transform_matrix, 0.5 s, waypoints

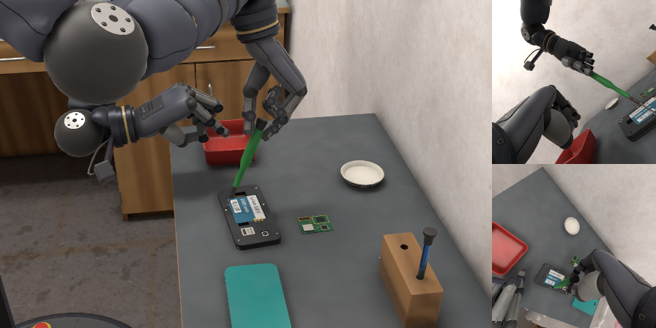R 469 -67 1015, -35 -28 -89, 91 11 -40, 3, tips 15 35 125, 15 61 125, 7 45 62, -10 43 56, -22 42 51. L 408 9 963, 78 31 -54, -55 -5 -83, 0, tips 21 -44 80, 18 -46 124, 6 -43 74, -10 -40 66, -22 -39 59. Base. Camera 509 -868 1489, -6 83 -56, 100 7 -1
right matrix: -0.205 0.912 -0.354 0.469 0.954 0.105 -0.281 -0.067 -0.219 -0.396 -0.892 1.015; gripper: 0.003; thumb: 0.015 0.035 0.125; index: 0.015 0.061 0.125; middle: 0.007 0.045 0.062; ring: -0.010 0.043 0.056; little: -0.022 0.042 0.051
left matrix: 0.286 -0.550 0.785 0.408 -0.949 -0.051 0.310 0.009 -0.131 -0.834 -0.537 0.963; gripper: 0.000; thumb: 0.021 -0.044 0.080; index: 0.018 -0.046 0.124; middle: 0.006 -0.043 0.074; ring: -0.010 -0.040 0.066; little: -0.022 -0.039 0.059
base: 0.000 0.000 0.000

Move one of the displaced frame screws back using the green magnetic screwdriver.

right matrix: -0.205 0.912 -0.354 0.469 0.954 0.105 -0.281 -0.065 -0.219 -0.396 -0.892 1.014; gripper: 0.000; thumb: 0.017 0.046 0.121; index: 0.017 0.050 0.122; ring: -0.011 0.043 0.056
left matrix: 0.286 -0.550 0.785 0.408 -0.949 -0.050 0.311 0.009 -0.132 -0.833 -0.537 0.963; index: 0.017 -0.048 0.125
